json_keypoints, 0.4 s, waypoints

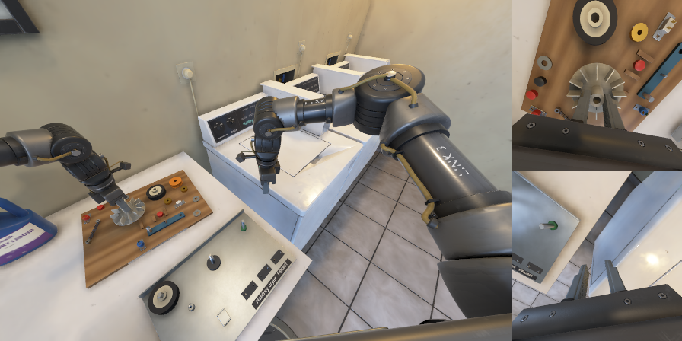R 546 -78 127, 0 0 -100, 100 1 0, 31. L 535 441 83, 0 -1 -100, -66 -75 1, 23. Base. Camera 133 -6 612, 72 -7 -69, -9 -100 0
{"right": {"points": [545.8, -77.9, 247.3, 520.5, -78.1, 127.3, 571.3, -77.5, 127.4]}, "left": {"points": [534.6, 442.3, 202.7, 520.5, 425.2, 82.8, 548.7, 457.6, 82.6]}, "base": [0.0, 0.0, 0.000]}

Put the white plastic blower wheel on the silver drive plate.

{"right": {"points": [544.9, -78.6, 247.7, 519.8, -78.8, 127.6, 570.6, -78.1, 127.7]}, "left": {"points": [451.7, 307.4, 256.3, 437.0, 300.1, 136.3, 466.9, 314.4, 136.3]}}
